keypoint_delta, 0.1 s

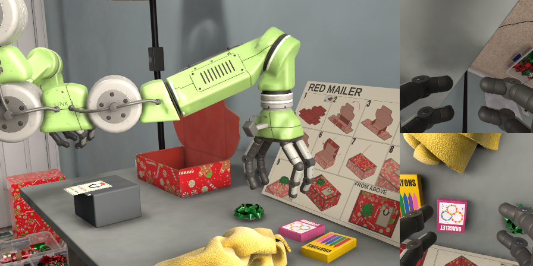R 136 305 1017, 0 100 1, -72 -1 69, 75, tips 18 -45 146, 18 46 147, -18 45 147, -18 -46 147. L -360 309 1508, 19 93 31, -85 0 52, 27, tips 18 21 130, 18 -22 130, -18 -21 131, -18 21 131. Base. Camera 1169, -1 19 98, 100 5 0

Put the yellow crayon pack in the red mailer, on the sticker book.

R523499452503500495499501504t500500501i500500500m500501500r500500500 L500500500496500502504500498i500499500m500500499r500500499 B500500500
